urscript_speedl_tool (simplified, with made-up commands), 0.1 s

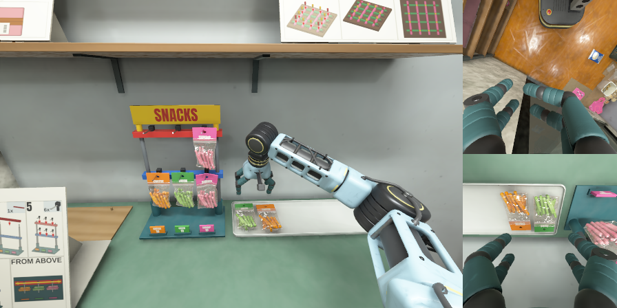R 76 370 550, -2 93 37, -100 0 -5, 86, tips 18 -51 131, 19 51 131, -19 50 132, -19 -51 131. L -571 341 -179, 6 100 -7, 55 -10 -83, 18, tips 19 -15 116, 19 -49 131, -19 -43 131, -19 -7 118. Base. Head -34 24. Camera 548, 0 41 91, 100 0 0

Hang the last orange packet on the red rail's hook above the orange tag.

right: speedl(in_tool([0.028, -0.159, 0.157, -0.03, 0.98, -0.01]), a=5)
right: rq_move(59)
right: set_thumb([0.000, 0.000, 0.000])
right: set_index([0.000, 0.000, 0.000])
right: set_middle([0.000, 0.000, 0.000])
right: set_ring([0.000, 0.000, 0.000])
left: speedl(in_tool([0.003, 0.000, -0.002, 0.00, 0.00, 0.00]), a=5)
left: rq_move(214)
left: set_thumb([0.000, 0.000, 0.000])
left: set_index([0.000, 0.000, 0.000])
left: set_middle([0.000, 0.000, 0.000])
left: set_ring([0.000, 0.000, 0.000])
set_base([0.000, 0.000, 0.00])
set_head([0.00, 0.00])
